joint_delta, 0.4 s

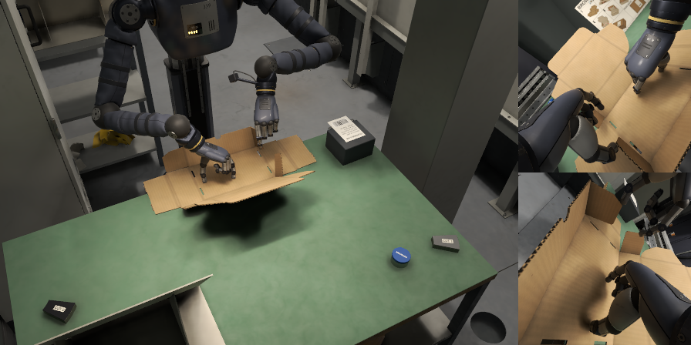R joints 25 30 -32 104 51 -68 -44, 525 -122 15, 29 -7 -95, 27 96 1, 53, tips 11 0 124, 13 91 125, 6 44 73, -10 41 65, -21 40 58. L joints 54 34 -68 118 32 -74 49, 500 36 99, 9 -5 -100, -89 44 -10, 43, tips 13 -8 121, 15 -88 123, 6 -43 74, -10 -40 66, -22 -39 59. Torso joints 761. Base. Camera 1567 -478 1150, -63 30 -71, 43 90 0

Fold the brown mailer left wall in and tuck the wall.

R497496495472503510484497t504503501i502499501m500500499r500500499l500500500 L459609535584434498590509t504507504i500496503m500500499r500501500l500500500 B500500500
